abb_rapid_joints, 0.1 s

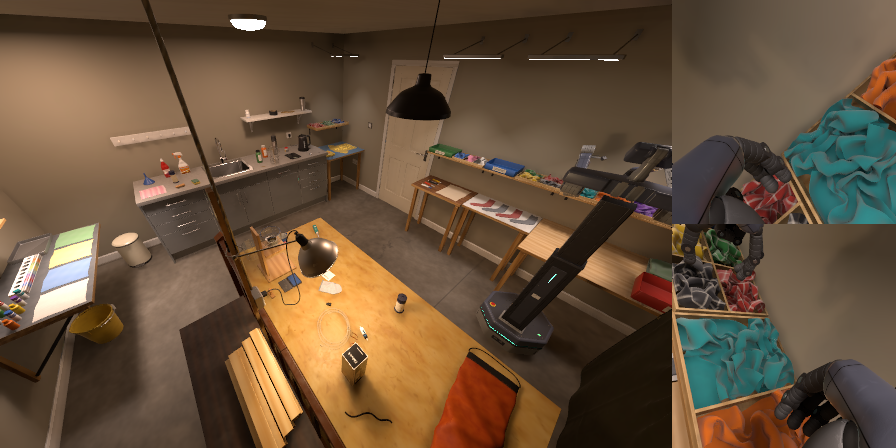R joints 7 86 -39 67 57 -96 2, 592 -11 598, 0 0 -100, 74 67 0, 40, tips 15 19 124, 21 75 125, 4 74 125, -12 75 122, -27 77 109. L joints 0 70 14 79 -3 -110 -18, 614 249 565, 4 -1 -100, -99 12 -4, 61, tips 15 -11 124, 24 -87 125, 6 -87 125, -10 -40 66, -21 -39 60. Torso joints 791. Base. Camera -1968 130 1327, 49 63 -60, 79 -62 0
T_ROB_R: MoveAbsJ [7.3,86.0,-39.2,66.7,57.3,-95.9,1.9], vmax, fine, tool0;
T_ROB_R: g_MoveTo 39.9;
T_ROB_R: Set_thumb [14.9,19.3,124.1];
T_ROB_R: Set_index [20.7,74.6,125.4];
T_ROB_R: Set_middle [4.5,73.8,125.1];
T_ROB_R: Set_ring [-12.2,74.7,121.8];
T_ROB_R: Set_little [-27.4,76.8,109.3];
T_ROB_L: MoveAbsJ [0.4,69.8,13.7,79.1,-2.5,-109.8,-18.0], vmax, fine, tool0;
T_ROB_L: g_MoveTo 61.2;
T_ROB_L: Set_thumb [14.7,-10.8,124.2];
T_ROB_L: Set_index [23.7,-87.3,125.3];
T_ROB_L: Set_middle [6.0,-86.7,125.2];
T_ROB_L: Set_ring [-10.1,-40.3,65.8];
T_ROB_L: Set_little [-21.1,-39.0,59.9];
Set_torso [790.8];
Set_base [0.0,0.0,0.0];

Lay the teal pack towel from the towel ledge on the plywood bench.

T_ROB_R: g_MoveTo 40.2;
T_ROB_R: Set_thumb [15.1,19.3,124.0];
T_ROB_R: Set_index [20.7,74.7,125.3];
T_ROB_R: Set_middle [4.4,73.7,125.2];
T_ROB_R: Set_ring [-12.2,74.5,121.8];
T_ROB_R: Set_little [-27.4,77.0,109.4];
T_ROB_L: MoveAbsJ [0.2,67.5,13.8,79.9,-2.7,-108.4,-17.6], vmax, fine, tool0;
T_ROB_L: g_MoveTo 39.3;
T_ROB_L: Set_thumb [14.7,-22.8,124.3];
T_ROB_L: Set_index [23.7,-75.3,125.3];
T_ROB_L: Set_middle [6.0,-74.8,125.2];
T_ROB_L: Set_ring [-10.2,-40.5,65.8];
T_ROB_L: Set_little [-21.1,-39.1,60.1];
Set_base [0.1,0.0,0.0];
